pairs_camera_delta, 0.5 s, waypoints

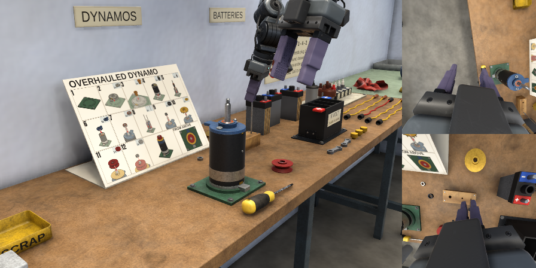R 162 -122 1258, -25 88 40, 41 -27 87, 10. L 155 -101 655, -30 95 11, -50 -25 83, 56. Base. Camera 427, -1 -95 -30

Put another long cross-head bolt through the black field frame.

R: position x=+0 y=-24 z=-7 rotation rx=+0.5 ry=-0.5 rz=-0.2 grip=-10 | L: position x=+0 y=+0 z=+0 rotation rx=-0.3 ry=+0.5 rz=+0.0 | base forward=+0 left=+0 turn_left=+0.1
